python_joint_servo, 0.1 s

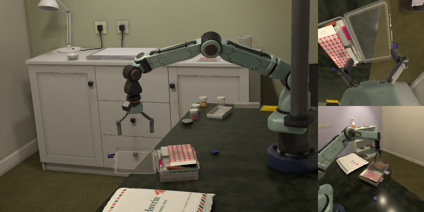R joints -34 59 -22 55 -40 61 -62, 450 249 136, 1 1 -100, 85 52 1, 92. Camera -415 1634 701, 47 -84 -28, -88 -47 -6
arm.servo_j([-0.602, 1.033, -0.376, 0.962, -0.707, 1.060, -1.075])
arm.gripper.move(0.092)

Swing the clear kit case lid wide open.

arm.servo_j([-0.708, 0.868, -0.518, 1.243, -0.733, 0.963, -1.123])
